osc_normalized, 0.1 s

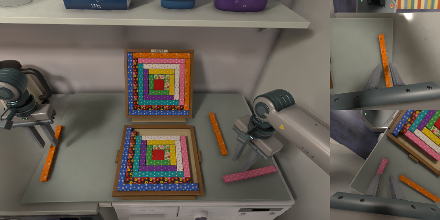R 547 -472 923, 0 0 -100, 81 58 0, 33. L 529 208 916, 0 0 -100, -29 96 0, 33. Base. Camera 174 -250 1492, 71 8 -70, 13 -99 2

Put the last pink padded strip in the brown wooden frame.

[-0.003, -0.037, -0.009, -0.005, 0.001, -0.057, 0.49, 0.000, -0.002, 0.000, 0.000, 0.000, 0.000, 0.49, 0.000, 0.000, 0.000]
